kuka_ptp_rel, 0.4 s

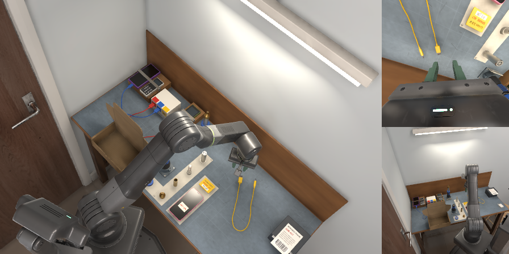R joints 46 52 71 3 55 -43, 433 -467 110, 7 0 -100, 9 100 1, 36. Torso joints 467. Base. Camera -320 -318 1644, 50 5 -86, 22 -97 7

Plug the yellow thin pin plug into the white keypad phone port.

PTP_REL {A1 5.89, A2 9.33, A3 -11.24, A4 2.40, A5 1.65, A6 -10.83}
